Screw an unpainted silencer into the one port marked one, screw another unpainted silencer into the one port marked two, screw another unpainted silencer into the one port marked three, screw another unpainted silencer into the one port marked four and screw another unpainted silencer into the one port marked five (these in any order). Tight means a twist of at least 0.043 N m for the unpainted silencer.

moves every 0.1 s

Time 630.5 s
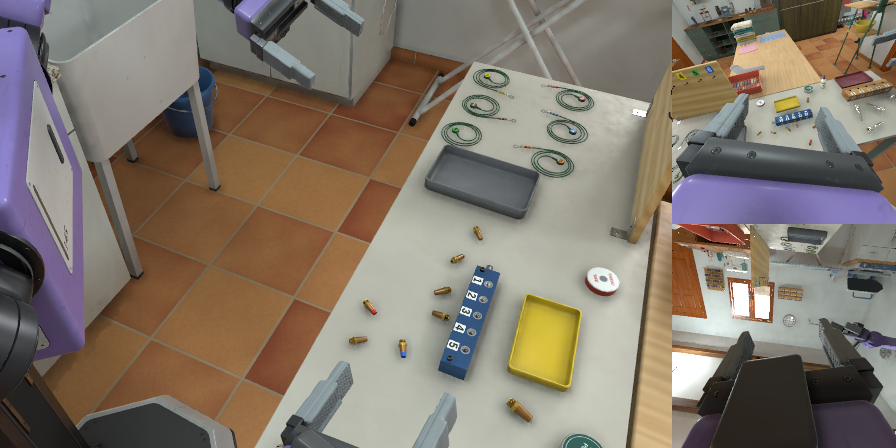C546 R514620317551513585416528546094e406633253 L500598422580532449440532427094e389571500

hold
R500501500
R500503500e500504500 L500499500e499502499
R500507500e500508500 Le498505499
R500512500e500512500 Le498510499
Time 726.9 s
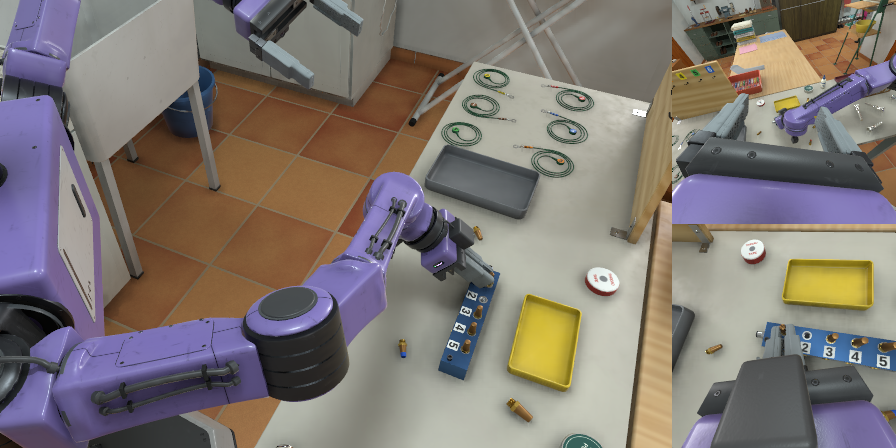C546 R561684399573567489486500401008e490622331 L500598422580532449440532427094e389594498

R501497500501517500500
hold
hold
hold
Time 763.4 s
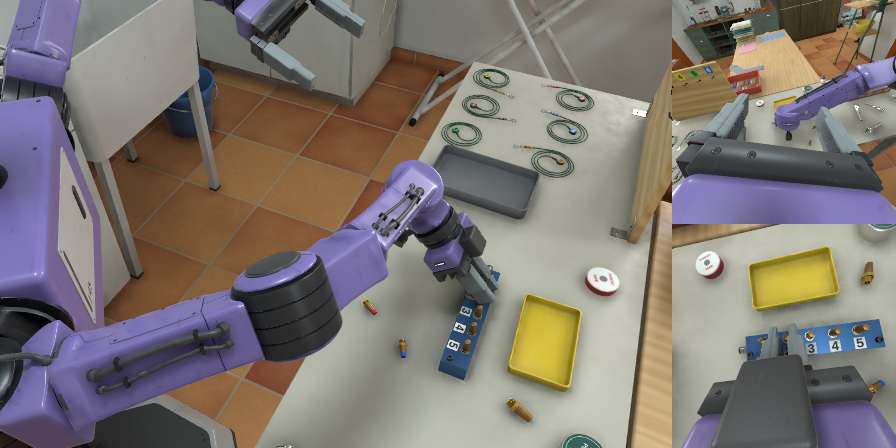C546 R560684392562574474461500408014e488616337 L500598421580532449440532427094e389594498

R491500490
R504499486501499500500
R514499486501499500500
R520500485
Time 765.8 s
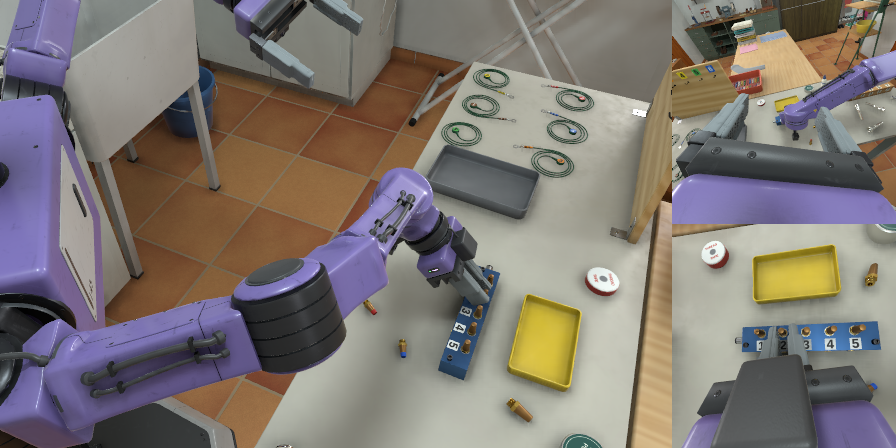C546 R559684391564574480470501404015e489613331 L500598423580532449440532426094e388594498

R522501488
R519502497500500500500
R514502507
R502501512499499500500 L501500498
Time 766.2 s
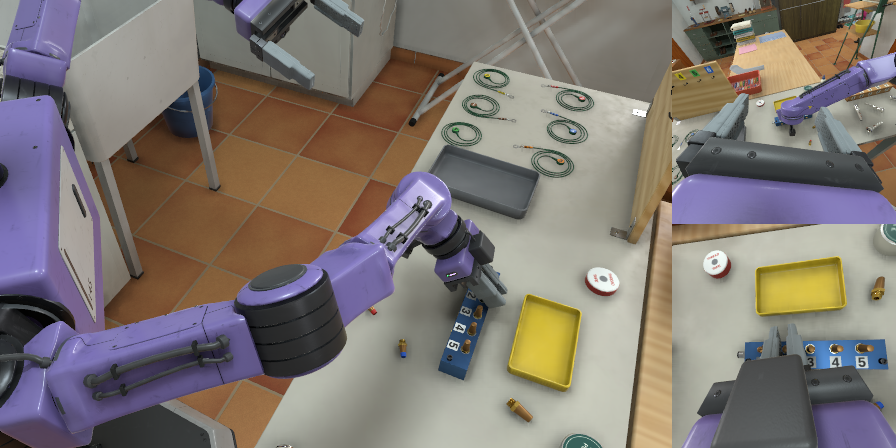C546 R565685390564574481471501404012e489616332 L500598422580532448440532427094e389593498

R490498514499498500500
R481499513500496500500 L499500503
R479500511500496500500e500496496
R488500505
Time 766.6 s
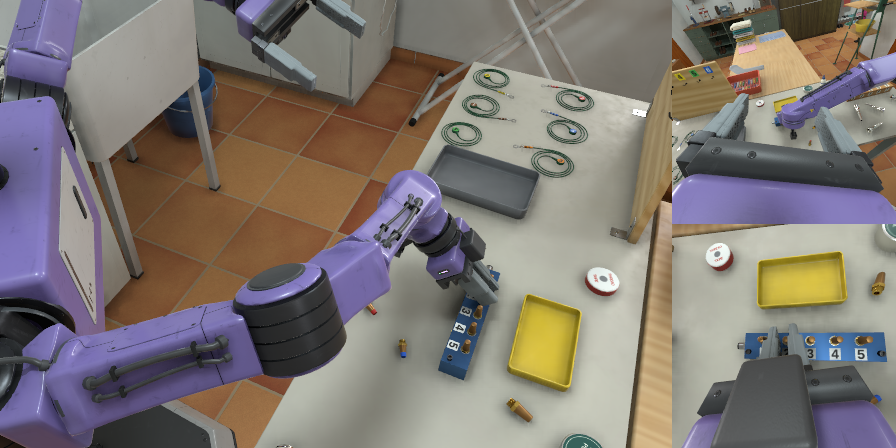C546 R561685391565574482473500404015e489615332 L501598421580532449440532427094e389594498

R499499499
R506497497501499500503
R507498497501499500503
R505499497
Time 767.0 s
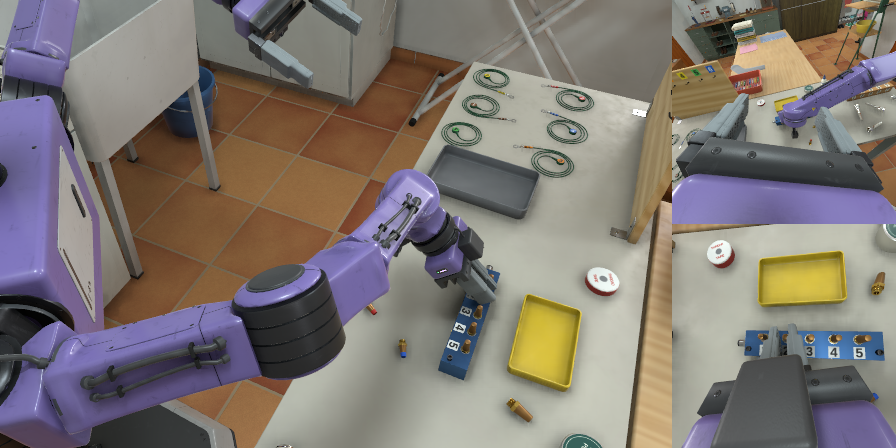C546 R561684391565574483475500403013e489615331 L500598423580532449440532426094e388594498

hold
L501500500
L500500500
L500500500
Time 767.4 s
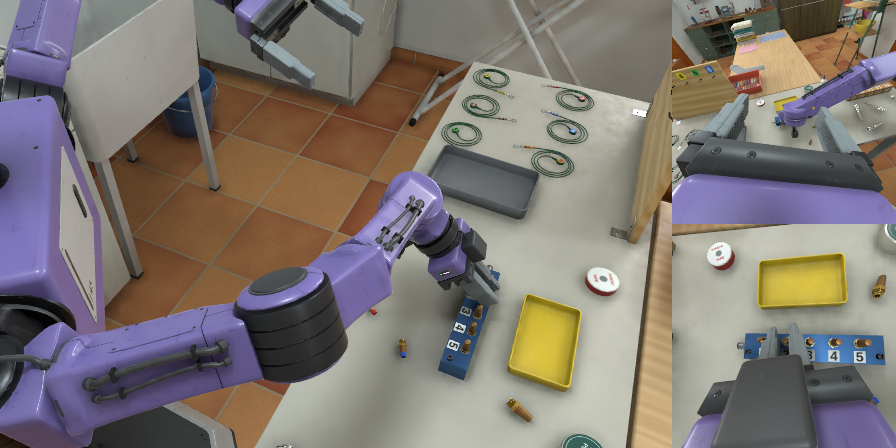C546 R562684391565574483475500403017e489615330 L500598422580532449440532427094e389594498

hold
L500500500
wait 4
R500499501
hold
hold
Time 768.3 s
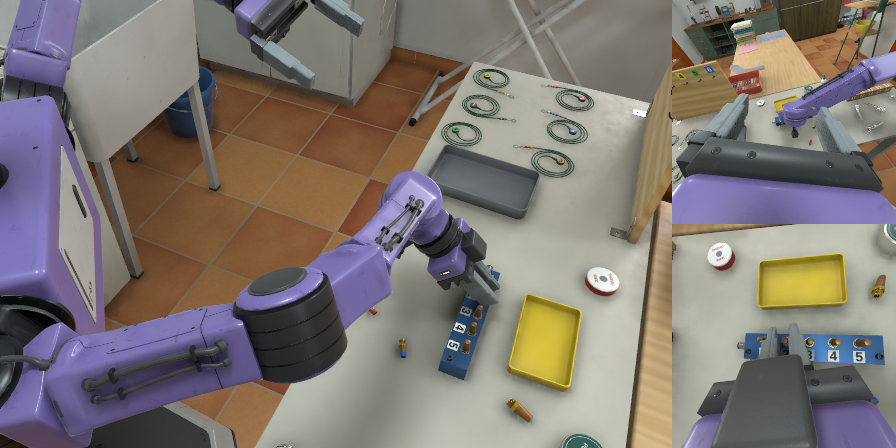C546 R562684391565574483475500403017e489615330 L500598422580532449440532427094e389594498

hold
hold
R500502500500498500500
R500504500500495500500
hold
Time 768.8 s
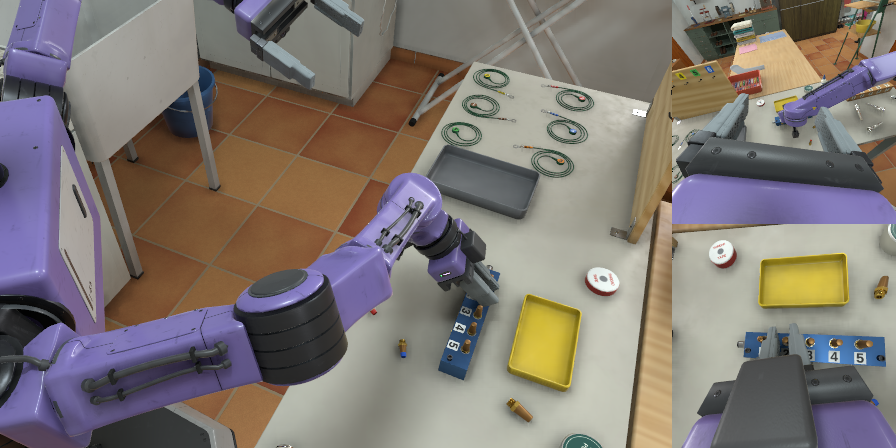C546 R562685391565574485478500402017e489615330 L500598422580532449440532427094e389594498

R500502500
hold
hold
R500500500500500500483
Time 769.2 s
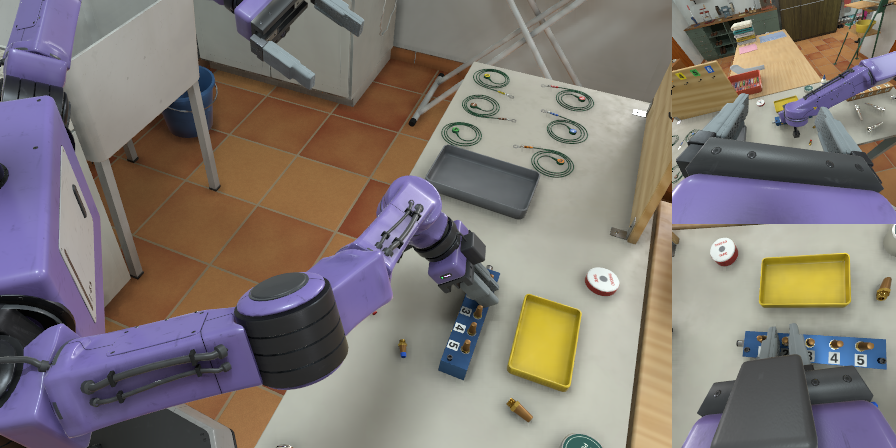C546 R562685391566574486479500402013e489615329 L500598422580532449440532427094e389594498

R500500500
hold
hold
R500500500500503500500
R500500500500510500500
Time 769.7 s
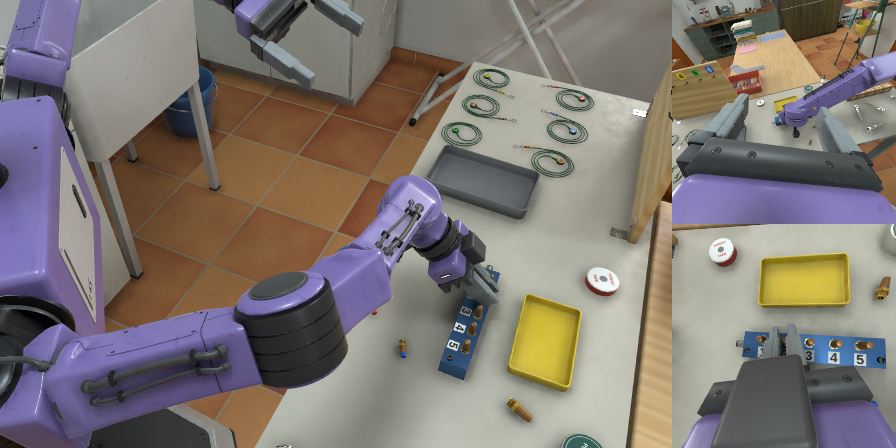C546 R562685391565574485477500403011e489615329 L500598422580532449440532427094e389594498

R500500499500516500500
R499500499500520500500
R499500499501521500500
R499500499501521500500
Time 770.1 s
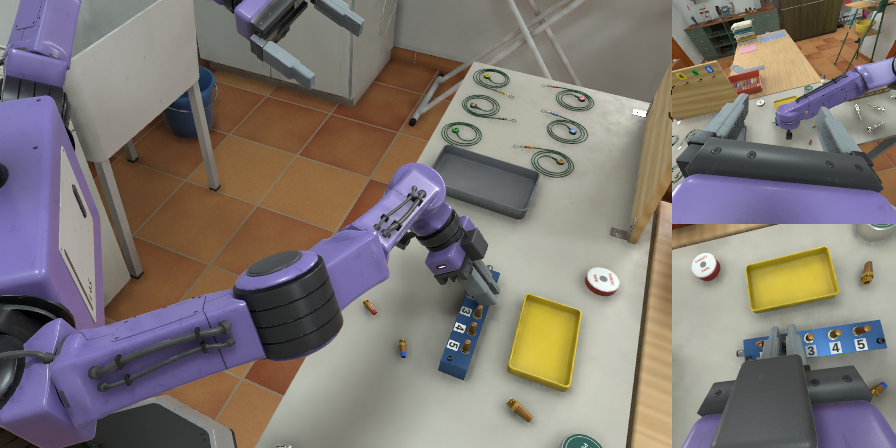C546 R562685390560574471457499410012e488617337 L500598422580532449440532427094e389594498

R499500499501517500500
R499500500501511499500
hold
hold
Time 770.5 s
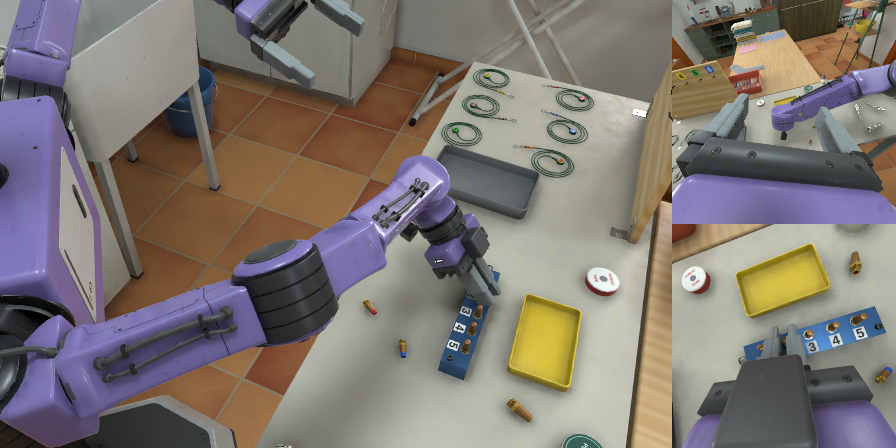C546 R562685390557574464446500416012e487619343 L500598422580532449440532427094e389594498

hold
hold
R500500500500500500510
R500500500500500500505
R500500500
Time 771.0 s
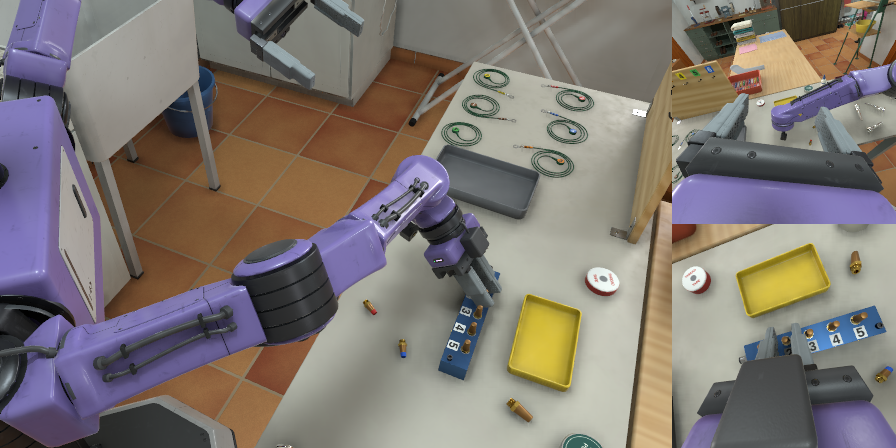C546 R561685390557574464446500416021e487619343 L500598422580532449440532427094e389594498

hold
R499498500
R497494502
R493487504
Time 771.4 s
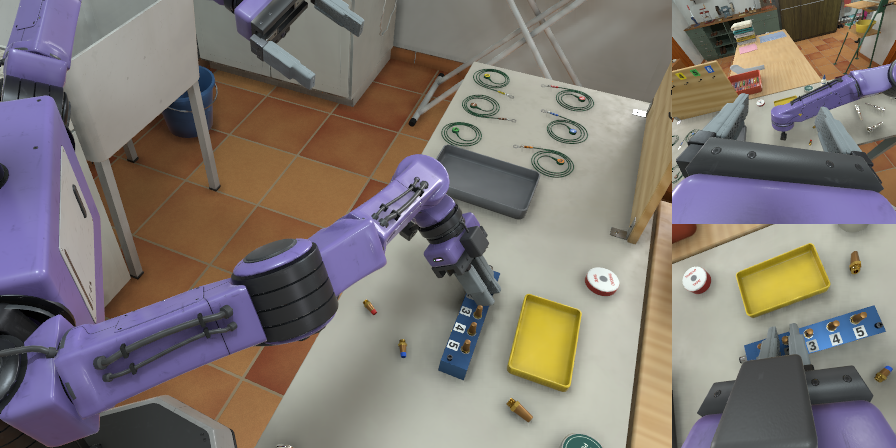C546 R561684390557574464446500416017e487619343 L500598422580532449440532427094e389594498

R488480507
R482472506500497500500
R476465500500492500500
R472461492500485501500
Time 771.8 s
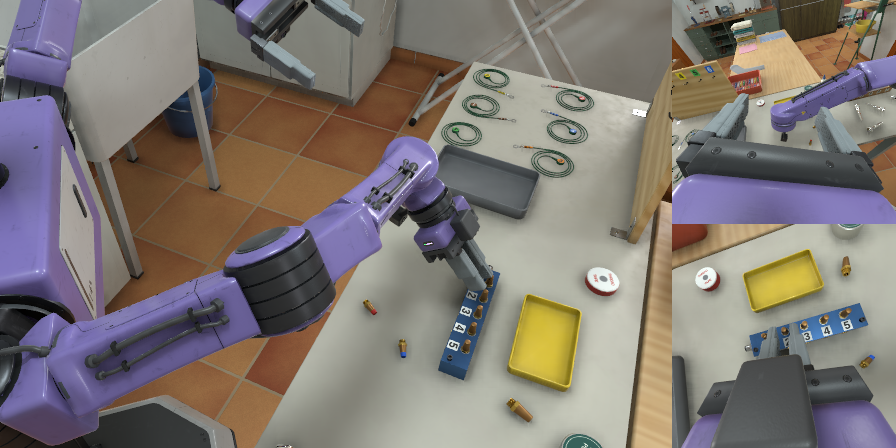C546 R556676392558574466449500414017e486611340 L500598423580532449440532427094e389594498

R470461487500478501500
R472465485500475501540
R476471487500475500540e495478446
R482478491500480500540
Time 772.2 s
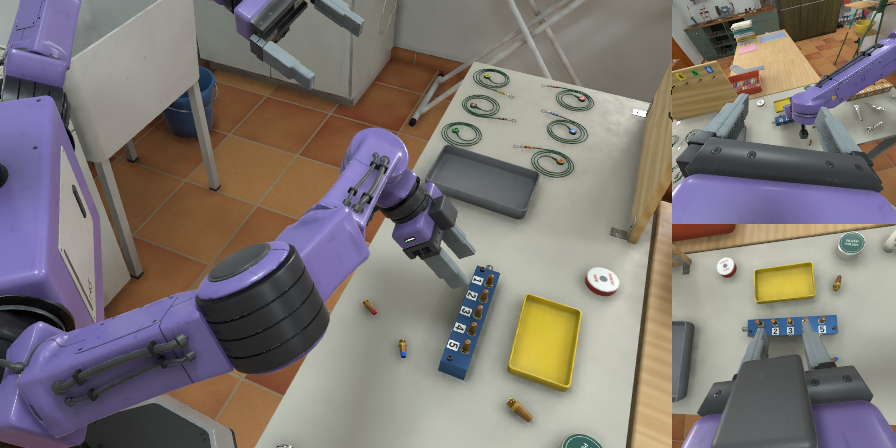C546 R547664388565574482473501404057e484599322 L500598422580532449440532427094e389594498

R488486495500486500537
R493491497500492501500
hold
hold
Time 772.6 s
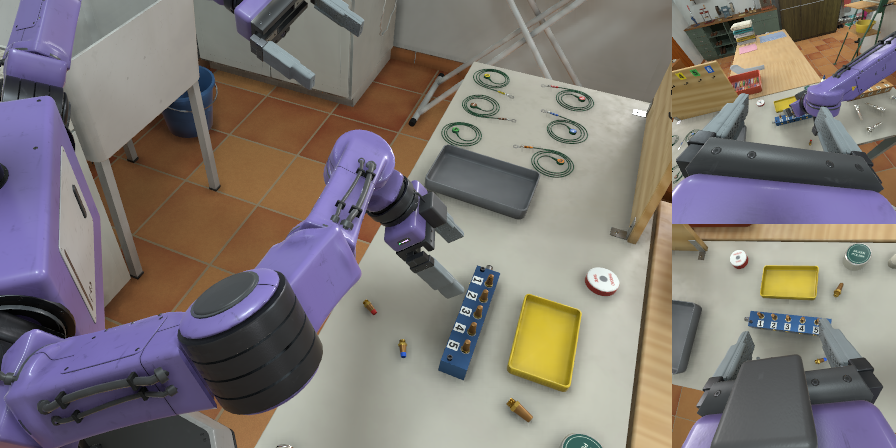C546 R543660387566574491486501401094e483598314 L500598422580532449440532427094e389594498

hold
R500500500500500500500
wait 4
R500501499
hold
hold
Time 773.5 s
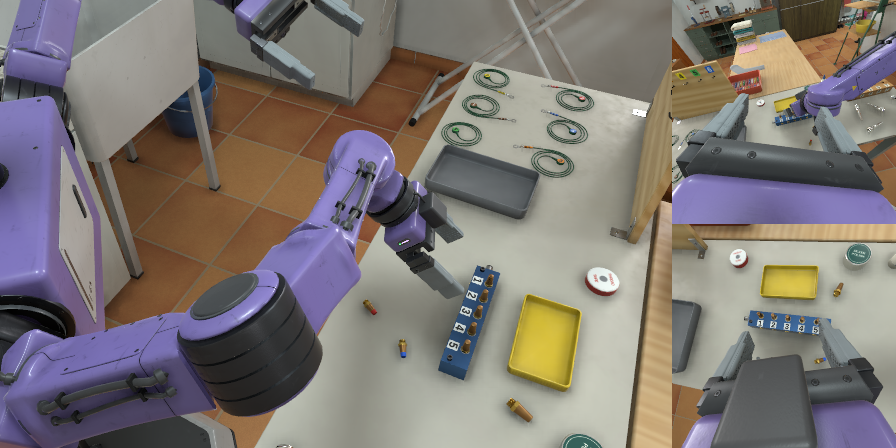C546 R543660387566574491486500401094e483598314 L500598422580532449440532427094e389594498

hold
hold
hold
hold
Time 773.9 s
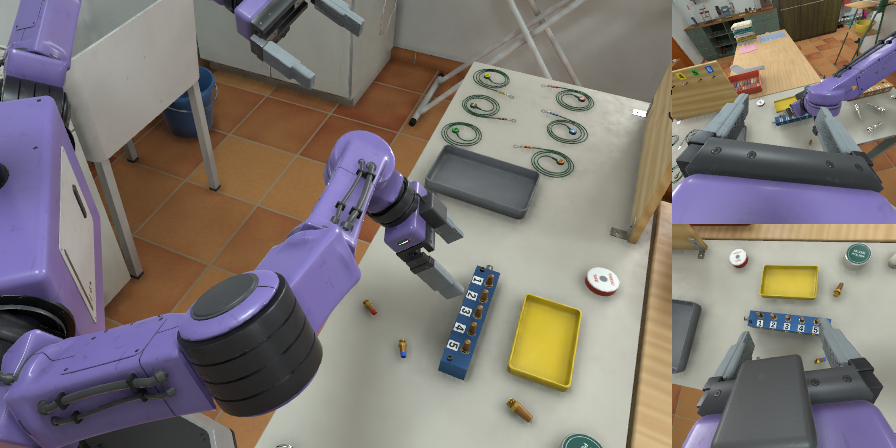C546 R543660386566574491486500401094e483598314 L500598422580532449440532427094e389594498

hold
hold
hold
hold
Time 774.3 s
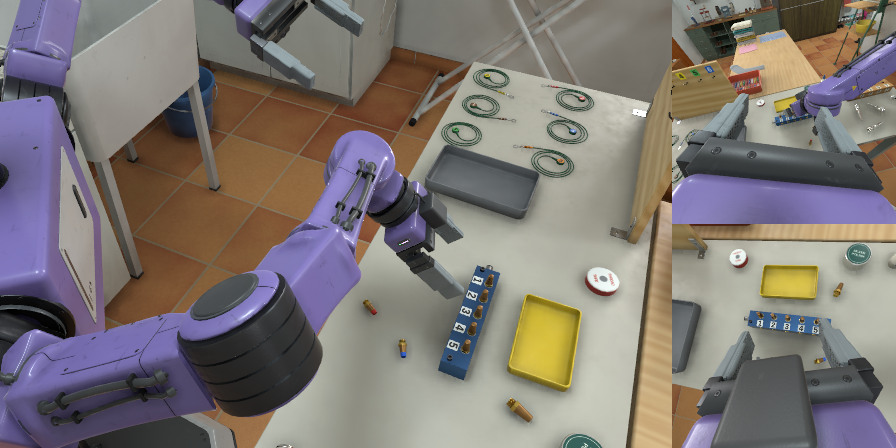C546 R543660386566574491486500401094e483598314 L500598422580532449440532427094e389594498

done
